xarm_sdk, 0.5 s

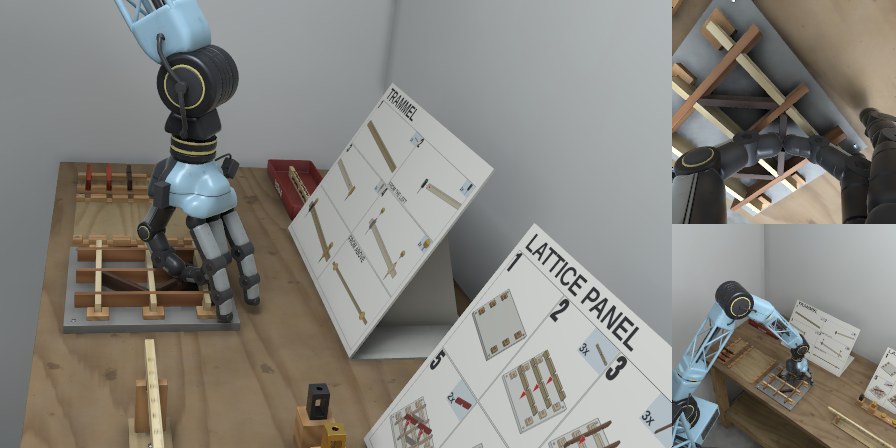R 541 -364 24, -1 3 -100, 48 -88 -3, 0, tips 0 -14 159, 30 95 176, 0 9 161, -30 95 176. Camera 115 -1386 569, 51 78 -38, 86 -50 11
arm.set_servo_cartesian([541.4, -363.9, 24.1, -178.4, -0.1, 28.4])
arm.set_gripper_position(2)
arm.move_thumb(0.0, -14.2, 158.6)
arm.move_index(30.3, 94.9, 176.2)
arm.move_middle(0.0, 9.4, 160.6)
arm.move_ring(-30.3, 95.2, 176.1)

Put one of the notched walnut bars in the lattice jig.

arm.set_servo_cartesian([541.5, -364.1, 19.4, -178.4, -0.1, 28.4])
arm.set_gripper_position(0)
arm.move_thumb(0.0, -10.2, 156.6)
arm.move_index(30.3, 94.8, 176.3)
arm.move_middle(0.0, 1.4, 156.6)
arm.move_ring(-30.3, 95.0, 176.1)
